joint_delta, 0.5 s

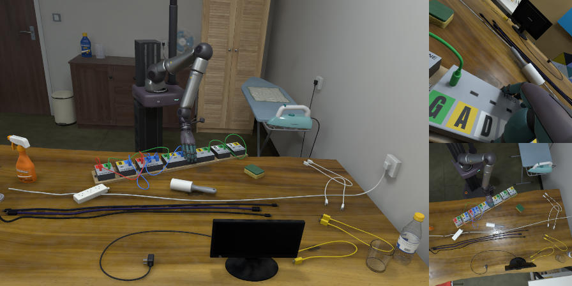R joints -34 61 -26 122 0 -33 39, 477 34 793, 3 0 -100, 98 -22 3, 96, tips 11 -4 125, 27 109 123, 8 108 124, -12 113 119, -28 98 106. Torso joints 735. Base. Camera 1890 -714 1647, -76 48 -43, 51 86 7

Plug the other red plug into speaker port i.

R499506501491515530507487t507561494i494462506m497472501r501491503l500497501
